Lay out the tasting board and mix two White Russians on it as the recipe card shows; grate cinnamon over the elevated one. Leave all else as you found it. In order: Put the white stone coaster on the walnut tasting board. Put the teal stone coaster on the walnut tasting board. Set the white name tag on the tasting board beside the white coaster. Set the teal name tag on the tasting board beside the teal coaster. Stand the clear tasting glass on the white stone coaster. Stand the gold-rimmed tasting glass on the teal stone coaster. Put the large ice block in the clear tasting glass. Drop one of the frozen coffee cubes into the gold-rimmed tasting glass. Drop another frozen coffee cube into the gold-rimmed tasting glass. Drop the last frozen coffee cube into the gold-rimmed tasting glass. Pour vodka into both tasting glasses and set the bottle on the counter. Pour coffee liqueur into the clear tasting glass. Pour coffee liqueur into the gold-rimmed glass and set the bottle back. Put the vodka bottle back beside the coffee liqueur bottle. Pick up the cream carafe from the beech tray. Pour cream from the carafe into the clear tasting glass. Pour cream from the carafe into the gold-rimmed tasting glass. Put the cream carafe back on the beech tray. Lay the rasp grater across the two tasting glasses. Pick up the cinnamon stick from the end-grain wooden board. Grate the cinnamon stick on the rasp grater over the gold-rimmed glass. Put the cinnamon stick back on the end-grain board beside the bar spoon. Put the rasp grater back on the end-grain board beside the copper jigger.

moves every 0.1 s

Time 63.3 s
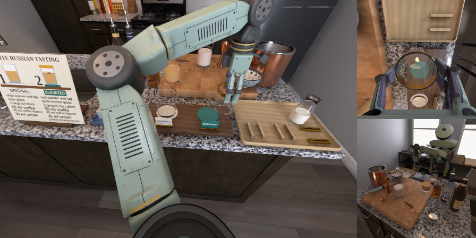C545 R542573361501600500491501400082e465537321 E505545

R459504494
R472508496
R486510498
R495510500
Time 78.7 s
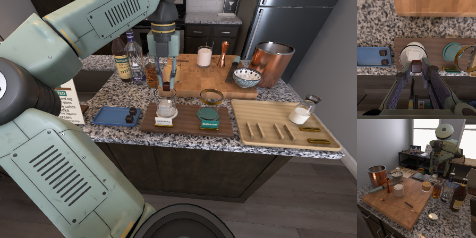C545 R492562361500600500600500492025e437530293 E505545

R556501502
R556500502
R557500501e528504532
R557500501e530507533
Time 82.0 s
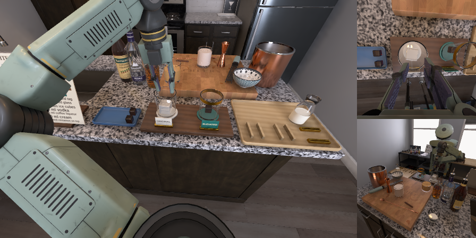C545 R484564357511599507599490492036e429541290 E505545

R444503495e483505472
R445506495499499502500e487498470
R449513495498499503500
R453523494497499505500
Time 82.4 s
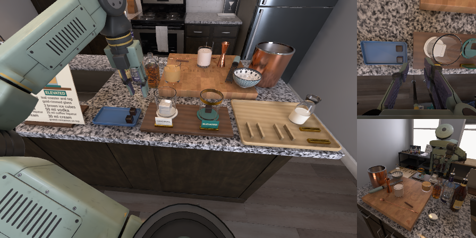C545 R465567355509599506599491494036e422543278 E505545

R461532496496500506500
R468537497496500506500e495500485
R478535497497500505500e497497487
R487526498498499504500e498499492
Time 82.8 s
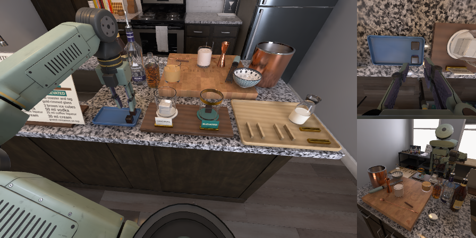C545 R451581354502600501600498494036e419545272 E505545

R495516500
R499507500
hold
R500500500
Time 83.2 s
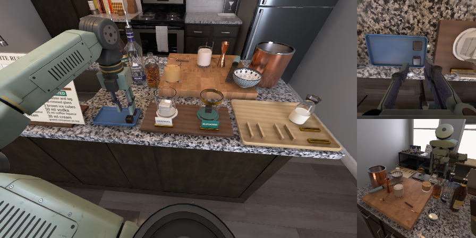C545 R449585353500600500600500495036e419546272 E505545

hold
hold
hold
R500505500500501500500
R500512499500502500500
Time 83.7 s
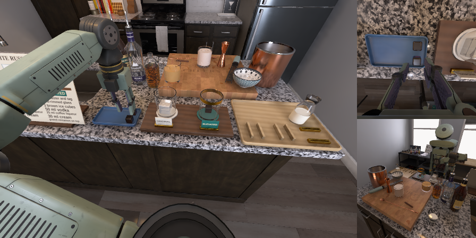C545 R449586354500600500600500494036e419546272 E505545

R500520499500502500500
R500523499500502500500
R500519500500502500500
R500511500
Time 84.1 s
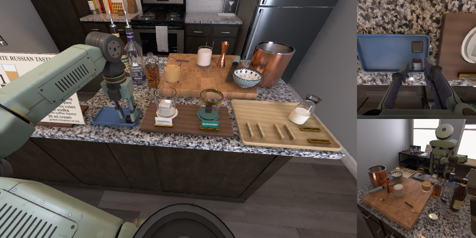C545 R449594353500600500600500492036e417551271 E505545

R500504500
hold
hold
R500500500500500500480
hold
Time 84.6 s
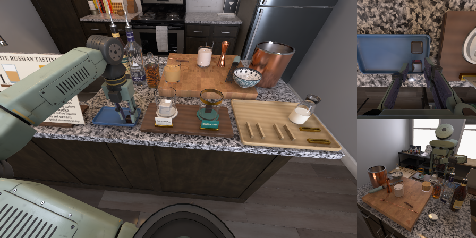C545 R449595353500600500600500491036e417551271 E505545

hold
hold
hold
hold
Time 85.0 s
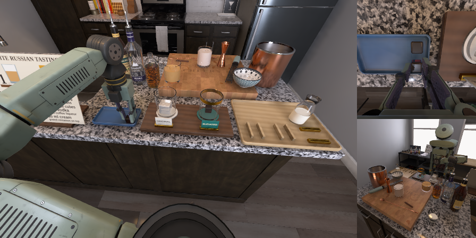C545 R449595353500600500600500491026e417551271 E505545

R500499500
R500495500
R501490500
R503478500
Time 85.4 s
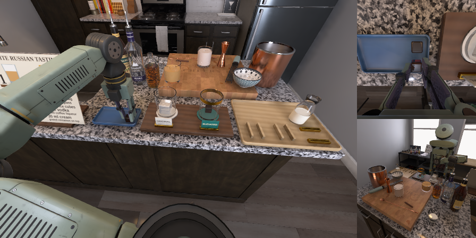C545 R449594353500600500600500491025e417550271 E505545

R505467500
R510458500
R516455500
R521456500
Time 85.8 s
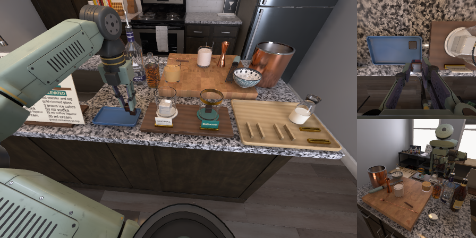C545 R454577353500600500600500491025e421542273 E505545

R526460501e513482513
R533469501e512489518
R539479501
R546489501
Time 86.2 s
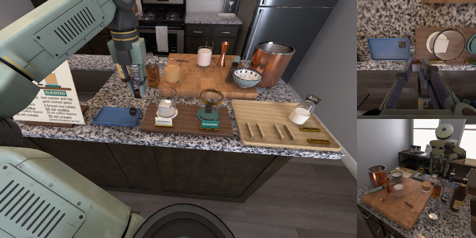C545 R467564353500600500600500491025e427536280 E505545

R550495501e514496523
R553499501
R553501502
R554500501
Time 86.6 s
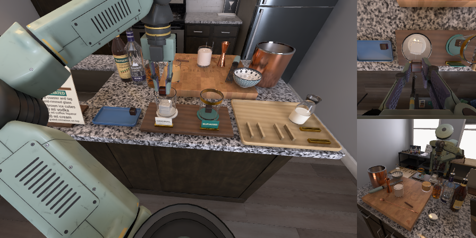C545 R489562354499600500600501491025e434532290 E505545

R554500501
R555500501e524498529
R553500501e524505533
R554500501e528501530
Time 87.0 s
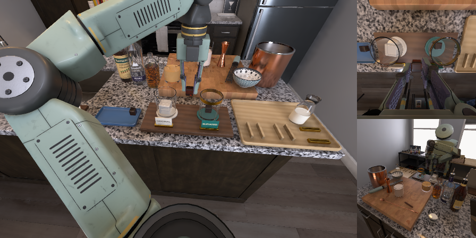C545 R511562354499600500600501491025e444530302 E505545

R552500501e531496525
R543504501e525503523
R531509501e516512521
R516515501e506514514
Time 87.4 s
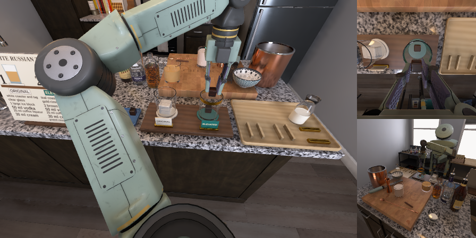C545 R529564355499600500600501491025e456531312 E505545

R505517500e498511506
R500513500
R499509500
hold
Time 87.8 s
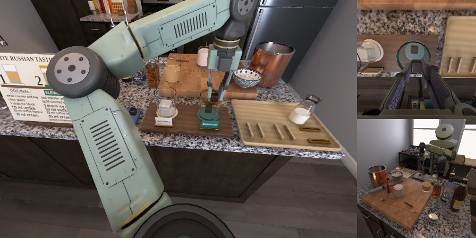C545 R531570355500600500600500491025e455535314 E505545

hold
hold
R500500500500500500511
hold
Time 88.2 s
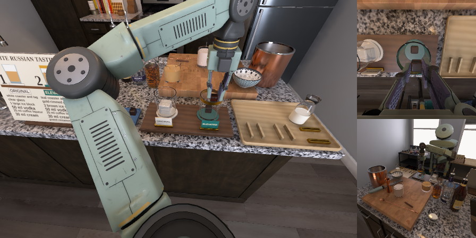C545 R531570355500600500600500491026e455535314 E505545

hold
hold
hold
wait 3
R500496500501500499500
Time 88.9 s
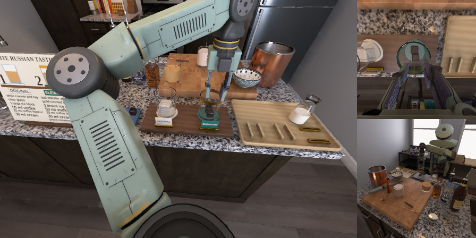C545 R531570355500600500600500491036e455535314 E505545

R500491500502500496500
R492487501503500494500
R478487503504500492500
R464490505504500493500
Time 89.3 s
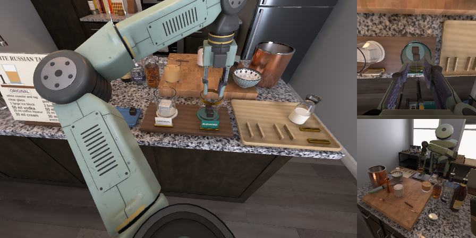C545 R527566355507600504599493491036e449536310 E505545

R452495506
R445499507
R444500508500501500500
R443500508
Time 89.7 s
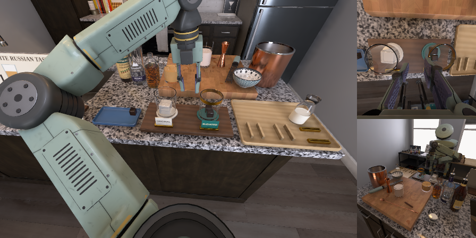C545 R505564358511599506599489490036e436541301 E505545

R445500507e480505477
R443501507e482499473
R444500507e485500476
R444503507500500501500
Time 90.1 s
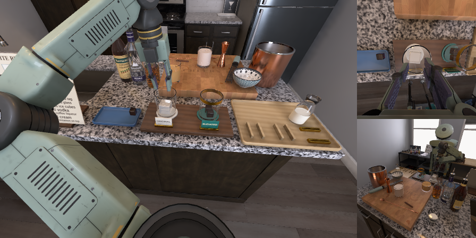C545 R482564361511599506599489490036e428543291 E505545

R446507507499501502500e490501482
R448514507498501504500e492497482
R454522506498500505500e493500486
R463531505498500506500
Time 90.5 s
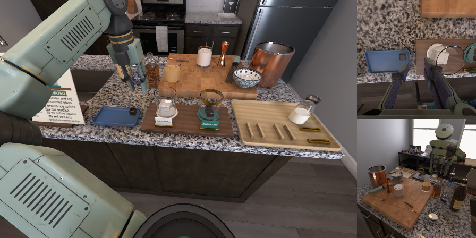C545 R460570364508600504599493489036e425544284 E505545

R469538504497500507500
R479535502497500506500
R489525501
R496515500
